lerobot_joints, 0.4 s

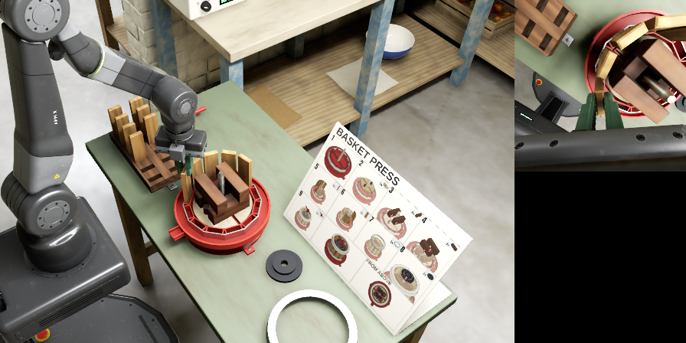R joints -8 21 115 0 44 -37, 390 -21 183, 1 0 -100, 71 -71 0, 11. Torso joints 480. Base. Camera -5 -865 1210, 39 54 -75, 82 -58 1
{"j1.pos": -7.6, "j2.pos": 21.0, "j3.pos": 114.9, "j4.pos": 0.1, "j5.pos": 43.7, "j6.pos": -37.3, "grip.pos": 10, "t1.pos": 480.2, "forward.pos": 0.0, "left.pos": 0.0, "turn_left.pos": 0.0}

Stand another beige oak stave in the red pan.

{"j1.pos": -7.5, "j2.pos": 23.3, "j3.pos": 115.7, "j4.pos": 0.2, "j5.pos": 40.6, "j6.pos": -37.4, "grip.pos": 0, "t1.pos": 480.2, "forward.pos": -0.1, "left.pos": 0.0, "turn_left.pos": 0.0}
